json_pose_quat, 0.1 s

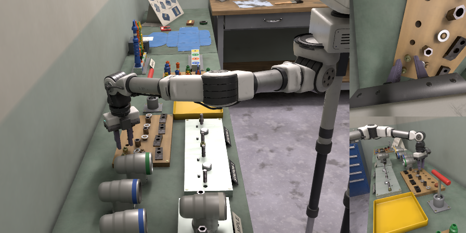R 848 10 51, 0 -1 -100, -87 -50 0, 31. Base. Camera 600 1145 746, 6 -88 -46, -100 -4 -5
{"arm": {"position": [0.848, 0.010, 0.051], "rotation": [0.004, 0.866, -0.501, 0.004], "gripper": 0.031}, "base": [0.000, 0.000, 0.000]}

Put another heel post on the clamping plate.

{"arm": {"position": [0.848, 0.010, 0.034], "rotation": [0.004, 0.866, -0.501, 0.005]}}
